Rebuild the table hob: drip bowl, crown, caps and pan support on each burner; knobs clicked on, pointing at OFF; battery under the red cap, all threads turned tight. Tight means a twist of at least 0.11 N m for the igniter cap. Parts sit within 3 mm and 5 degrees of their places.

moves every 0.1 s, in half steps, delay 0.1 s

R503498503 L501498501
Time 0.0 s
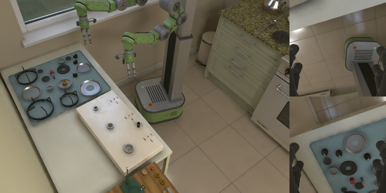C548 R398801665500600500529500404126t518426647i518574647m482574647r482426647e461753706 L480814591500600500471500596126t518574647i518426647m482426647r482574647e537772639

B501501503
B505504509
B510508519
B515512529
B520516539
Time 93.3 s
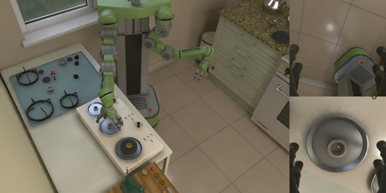C548 R453832489500600500594499465126t519426647i518574646m482574646r482426646e448791564 L625873640500600500438500422126t518574647i518426647m482426647r482574647e554832659

R412492561500508500500t500511500i500488500m500488500r500512500
R403496567500508500500t500509500i500489500m500488500r500511500
R400498567502508501500t500507500i500488500m500488500r500511500
R402500568503510499500t500506500i500488500m500488500r500511500
R403500567503510499500t500505500i500488500m500488500r500511500
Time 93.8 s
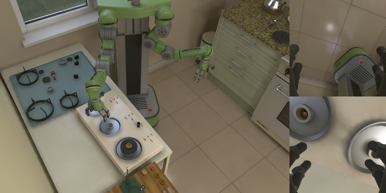C548 R431831503501600499591499459100t519441647i518557647m482556647r482443647e437797575 L625873640500600500438500422126t518574647i518426647m482426647r482574647e554832659

R401500566502510501500t500506500i500488496m500488495r500511498
R401498566502510501500t500508500i500488492m500488491r500511493
R400500567502510501500t500509500i500487486m500487485r500512488e463484550 Le500502500
R403500567502512501500t500509497i500489487m500489488r500512486
R403500567502512501500t500509493i500490492m500489493r500511490
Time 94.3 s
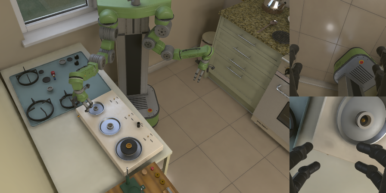C548 R406831520501600499587499450068t519452647i518536639m482536638r482462640e426795590 L625873640500600500438500422126t518574647i518426647m482426647r482574647e554832659

R404504565503510499500t500509490i500495497m500497498r500510495
R402502564502512501500t500512487i500496500m500495500r500503499
R404502565502512501500t500511491i500496500m500497500r500504500
R406502566502512501500t500509495
R409502568500512500500t500506498
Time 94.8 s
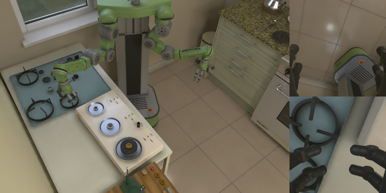C548 R380831537501600500581499441040t519470632i518526631m482526631r482474631e416795600 L625873640500600500438500422126t518574647i518426647m482426647r482574647e554832659

R410502571500510500500t500496503i500496499m500496499r500504499
R413502576501510503500t500502500i500500499m500499500r500501500
R417502581501512503500i500501500r500499500
R424500586502512501500t500504498
R426500590502512501500m500501500r500499500
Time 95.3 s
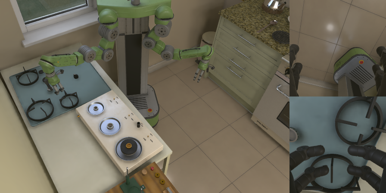C548 R356832557501600500574499433033t519474632i518524630m482523630r482477630e406796609 L625873640500600500438500422126t518574647i518426647m482426647r482574647e554832659

R431502593502512501500e472510537
R437504595500510500500
R439502596500510500500
R439500599502510501500
R439502599502510501500
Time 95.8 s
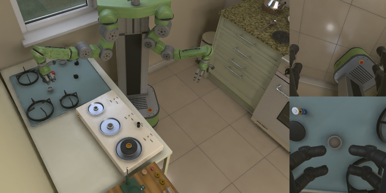C548 R337833581501600499567499426033t519476631i518524631m482524631r482476631e399797619 L625873640500600500438500422126t518574647i518426647m482426647r482574647e554832659

R439502599502510501500
R437500598501510503500
R439500599501510503500
R439500599500510500500
R441502596500510500500
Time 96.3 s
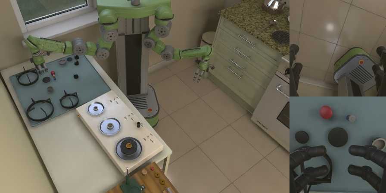C548 R320834607500600500560500420033t519476631i518524631m482524631r482476631e390796629 L625873640500600500438500422126t518574647i518426647m482426647r482574647e554832659

R448502586501508503500
R457500573
R476498542502502501500
R493498514
hold
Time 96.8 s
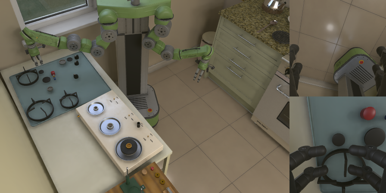C548 R308835627501600500555499417033t519476631i518524631m482524631r482476631e380794637 L625873640500600500438500422126t518574647i518426647m482426647r482574647e554832659

hold
hold
hold
R503498499
R504498498
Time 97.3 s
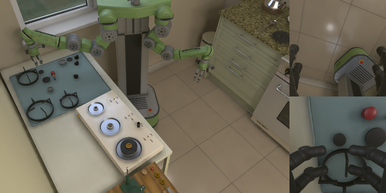C548 R308835627501600500555500417033t519476631i518524631m482524631r482476631e380795637 L625873640500600500438500422126t518574647i518426647m482426647r482574647e554832659

hold
hold
hold
R503524499
R506552499
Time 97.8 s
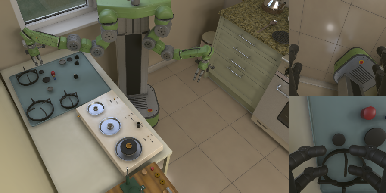C548 R308835627500600500555500417033t519476631i518524631m482524631r482476631e381795637 L625873640500600500438500422126t518574647i518426647m482426647r482574647e554832659

R507574497e513550502
R504580498e512556501 Le500498500
R503574499
R502562501
R502546501
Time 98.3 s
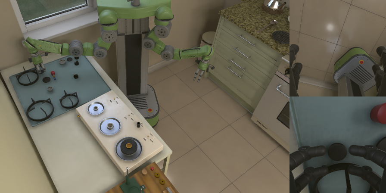C548 R309854626501600500555500417033t519476631i518524631m482524631r482476631e383807637 L625873640500600500438500422126t518574647i518426647m482426647r482574647e554832659

R502534501499500502500
R502516501
hold
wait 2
Rt500506500i500495500m500495500r500505500
Rt500511500i500489500m500489500r500511500
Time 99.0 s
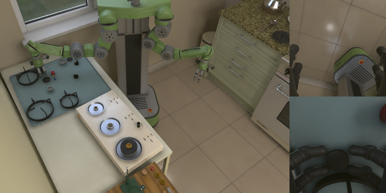C548 R309860626500600500555500417032t519476631i518524630m482524630r482476630e383813637 L625873640500600500438500422126t518574647i518426647m482426647r482574647e554832659

Rt500511500i500488500m500488500r500512500
Rt500508500i500490500m500493500r500510500
Rt500496499i500498499m500498499r500502499
Rt500500497i500493495m500492495r500507495
Rt500504494i500487491m500486491r500513491
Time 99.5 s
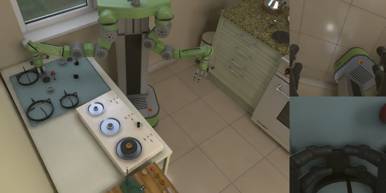C548 R309860626500600500555500417015t519484631i518516632m482517632r482484632e383813637 L625873640500600500438500422126t518574647i518426647m482426647r482574647e554832659

Rt500507495i500487492m500486492r500514492
Rt500503499i500493497m500493497r500509496
hold
hold
R502484501
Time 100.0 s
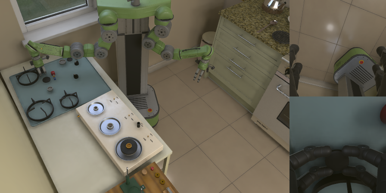C548 R309860626500600500555500417014t519484629i518514629m482514629r482484630e383813637 L625873640500600500438500422126t518574647i518426647m482426647r482574647e554832659

R502468501
R500450500
R502438501
R502424501t500504497i500492495m500492495r500511494
R502416501t500505497i500490495m500490495r500513493
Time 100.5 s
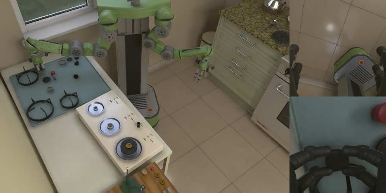C548 R309851626500600500555500417015t519484629i518514629m482514629r482484630e383807637 L625873640500600500438500422126t518574647i518426647m482426647r482574647e554832659

R500416500t500506497i500489494m500489494r500514492
R502430501
R502458501
R502484501
hold
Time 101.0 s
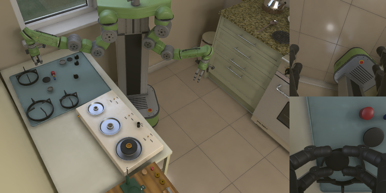C548 R309833626500600500555500417014t519484629i518514629m482514629r482485629e381794637 L625873640500600500438500422126t518574647i518426647m482426647r482574647e554832659

hold
R502498501 B503501500
B512505500
B525512500
B537518500
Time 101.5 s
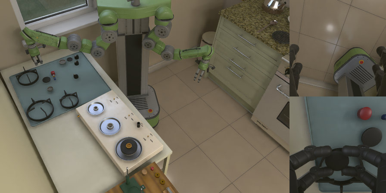C548 R310834625500600499555499417014t519484629i518514629m482513629r482485629e382794635 L626872638501600500438500422126t518574647i518426647m482426647r482574647e555832657

B547522500
B554524500
B557525500
B555525500
B550523500
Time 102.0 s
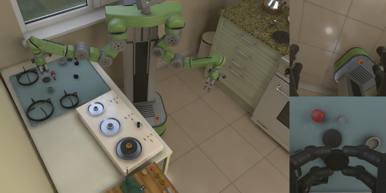C548 R327833599500600500555500417014t519484629i518514629m482513629r482485629e398794613 L644873613500600500438500422126t518574647i518426647m482426647r482574647e571832635

B543520500
B533515500
B521510500
hold
hold
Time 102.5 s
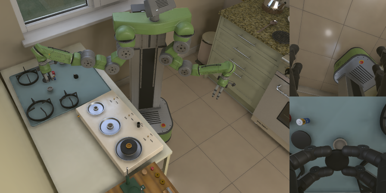C548 R339833582500600500555501417014t519484629i518514629m482513629r482485629e411794594 L655873596500600501438501422126t518574647i518426647m482426647r482574647e584832616

R500500500 B500500500
R518498466
R542494425
R555490402
R557490400
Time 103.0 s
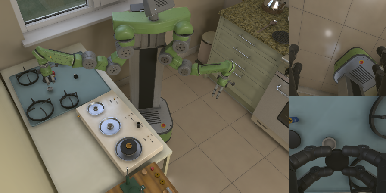C548 R344833573500600500555500417014t519484629i518514629m482513629r482485629e414795590 L655873596500600500438500422126t518574647i518426647m482426647r482574647e584832616

R554492401
R553494403
R554492401
R557492400
R557490400
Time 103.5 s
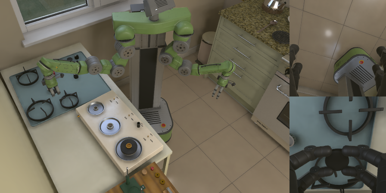C548 R358831546500600500555500417014t519484629i518514629m482513629r482485629e422796579 L655873596500600500438501422126t518574647i518426647m482426647r482574647e584832616

R555492402
R560492403
R563492405
R568490408
R572490413
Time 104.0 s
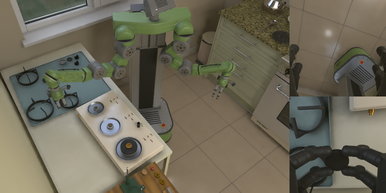C548 R374830519500600501555501417014t519484629i518514629m482513629r482485629e428795566 L655873596500600500438501422126t518574647i518426647m482426647r482574647e584832616

R577492417
R580492419
R582490423
R587490427
R591492432
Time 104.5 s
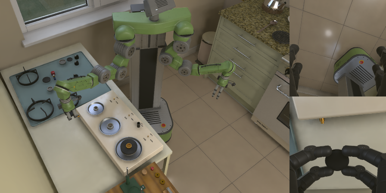C548 R395828497500600501555501417014t519484629i518514629m482513629r482485629e437793555 L655873596500600500438501422126t518574647i518426647m482426647r482574647e584832616

R593492435
R597492441
R599490444
R601490448
R603492452
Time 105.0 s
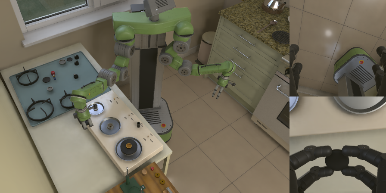C548 R420826480500600501555501417014t519484629i518514629m482513629r482485629e448791547 L655873596500600500438500422126t518574647i518426647m482426647r482574647e584832616

R605492453
R603492452
R603490452
R603492452
R602492454e548492465
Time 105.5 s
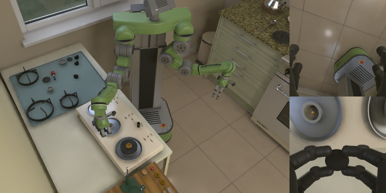C548 R448824467500600501555501417014t519484629i518514629m482513629r482485629e460789538 L655873596500600500438500422126t518574647i518426647m482426647r482574647e584832616

R602492454e548488465
R602494454497500501500e549484464
R602498454e551488462
R592506459e545494463
R572512467
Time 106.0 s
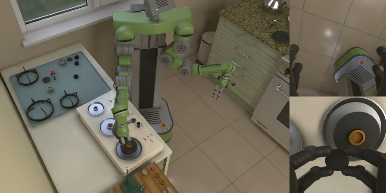C548 R476824454499600500555501417014t519484629i518514629m482513629r482485629e474785528 L655873596500600500438500422126t518574647i518426647m482426647r482574647e584832616

R539508483
hold
R496498502
R496498502
R499498502498500499500
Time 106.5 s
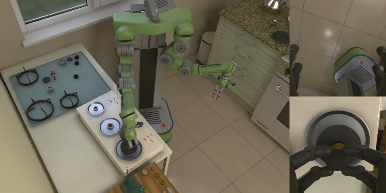C548 R483825450499600500555500417014t519484629i518514629m482513629r482485629e479785524 L655873596500600500438500422126t518574647i518426647m482426647r482574647e584832616

hold
R498498503
hold
hold
hold
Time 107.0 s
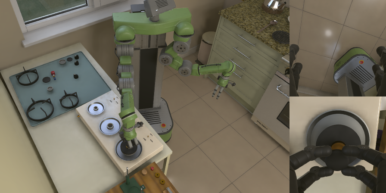C548 R483825450500600499555499417014t519484629i518514629m482513629r482485629e479786524 L655873596500600500438500422126t518574647i518426647m482426647r482574647e584832616

hold
R498498503
hold
R495500504
hold
R498498503
hold
R502506501
R504524498
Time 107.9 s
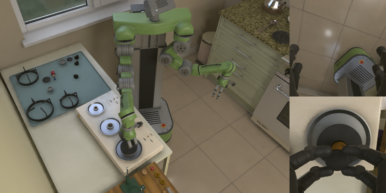C548 R483826450500600499555499417014t519484629i518514629m482513629r482485629e478786524 L655873596500600500438500422126t518574647i518426647m482426647r482574647e584832616

R504534498501500498500
R500532500
R499524502500500500500
R498520503
R498512503
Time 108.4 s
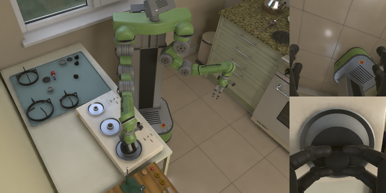C548 R484833450500600500555500417014t519484629i518514629m482513629r482485629e478791524 L655873596500600500438500422126t518574647i518426647m482426647r482574647e584832616

R498504503
hold
Ri501489494m501491496r501513493
hold
R499502502t500503499i500494498m500495499r500507497
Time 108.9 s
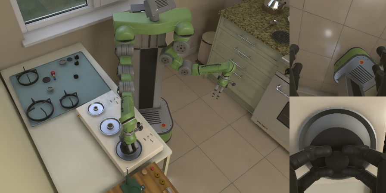C548 R483834450500600499555500417014t519484629i518514629m482513628r482485629e478793524 L655873596500600500438500422126t518574647i518426647m482426647r482574647e584832616

Rt500500499i500499500m500499500r500501500
Rt500499500i500501500m500501500r500499500
Rt500499499i500502499m500502500
Rt500498499m500502500r500499499
Rt500497500i500502500m500502500r500498500
